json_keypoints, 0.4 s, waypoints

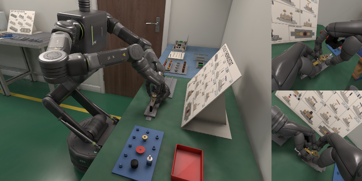R 510 -270 71, -1 0 -100, 100 9 -1, 23, tips 15 28 124, 24 66 125, 6 66 125, -10 40 66, -21 39 59. L 513 -267 34, -32 -82 -47, -93 36 0, 6, tips 15 -32 124, 15 -61 125, 7 -44 65, -10 -42 57, -21 -41 52. Base. Camera 628 -962 491, -25 83 -50, 95 30 1
{"right": {"points": [511.0, -269.1, 190.5, 488.2, -271.6, 70.8, 531.0, -267.7, 70.3], "thumb": [14.9, 27.9, 124.4], "index": [23.5, 65.7, 125.3], "middle": [6.0, 65.9, 125.4], "ring": [-9.8, 39.8, 66.1], "little": [-21.0, 39.2, 59.2]}, "left": {"points": [550.9, -168.2, 90.8, 501.1, -262.5, 34.2, 525.0, -271.7, 34.3], "thumb": [15.1, -32.0, 124.1], "index": [15.5, -61.1, 125.0], "middle": [6.7, -44.2, 64.8], "ring": [-10.0, -42.4, 57.4], "little": [-21.5, -40.9, 52.3]}, "base": [0.0, 0.0, 0.000]}

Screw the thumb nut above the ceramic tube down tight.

{"right": {"points": [511.2, -269.7, 189.6, 496.5, -285.7, 69.7, 525.3, -254.2, 69.6], "thumb": [14.8, 28.0, 124.4], "index": [24.0, 66.3, 124.8], "ring": [-9.9, 39.8, 66.3], "little": [-21.4, 39.2, 58.9]}, "left": {"points": [551.6, -168.0, 90.3, 504.2, -263.2, 33.9, 522.9, -270.5, 33.9], "thumb": [14.7, -39.7, 122.8], "index": [16.5, -55.1, 123.0], "middle": [6.6, -44.2, 64.7], "ring": [-10.1, -42.6, 57.3], "little": [-21.1, -40.9, 52.3]}, "base": [-0.1, 0.1, 0.000]}
